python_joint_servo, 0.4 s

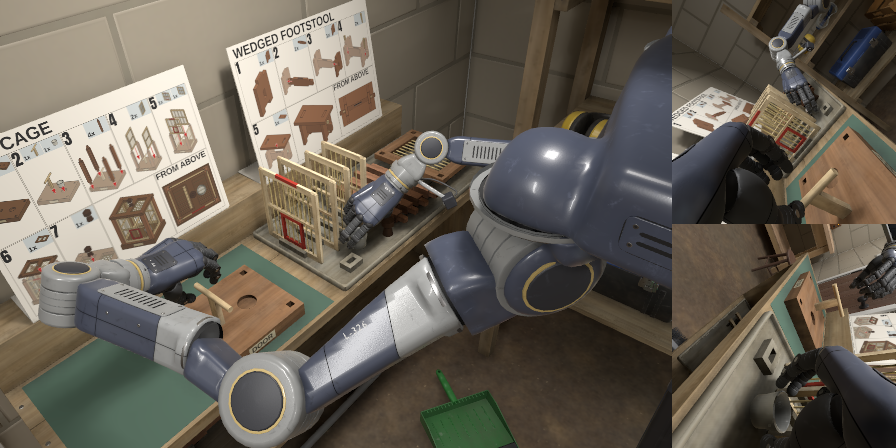R joints 38 42 -74 81 69 -51 -80, 545 -33 37, 49 11 -86, -8 99 8, 50, tips 15 15 124, 24 79 125, 6 79 125, -10 40 66, -21 39 60. L joints 53 65 -55 43 108 -97 -111, 553 337 150, 28 -37 -89, 7 93 -37, 30, tips 15 -24 124, 21 -69 126, 4 -69 126, -13 -69 122, -28 -72 109. Torso joints 630. Base. Camera -68 610 751, 58 -54 -61, -72 -70 -5
right.servo_j([0.663, 0.729, -1.291, 1.407, 1.203, -0.892, -1.397])
right.gripper.move(0.050)
right.move_thumb(0.015, 0.015, 0.124)
right.move_index(0.024, 0.079, 0.125)
right.move_middle(0.006, 0.079, 0.125)
right.move_ring(-0.010, 0.040, 0.066)
right.move_little(-0.021, 0.039, 0.060)
left.servo_j([0.928, 1.129, -0.953, 0.749, 1.894, -1.701, -1.930])
left.gripper.move(0.030)
left.move_thumb(0.015, -0.024, 0.124)
left.move_index(0.021, -0.069, 0.126)
left.move_middle(0.004, -0.069, 0.126)
left.move_ring(-0.013, -0.069, 0.122)
left.move_little(-0.028, -0.072, 0.109)
torso.move(0.630)
base.move(0.000, 0.000, 0.000)

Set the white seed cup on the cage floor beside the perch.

right.gripper.move(0.035)
right.move_thumb(0.015, 0.021, 0.124)
right.move_index(0.024, 0.071, 0.125)
right.move_middle(0.006, 0.071, 0.125)
right.move_little(-0.021, 0.039, 0.059)
left.gripper.move(0.031)
left.move_ring(-0.013, -0.069, 0.121)
left.move_little(-0.028, -0.071, 0.109)
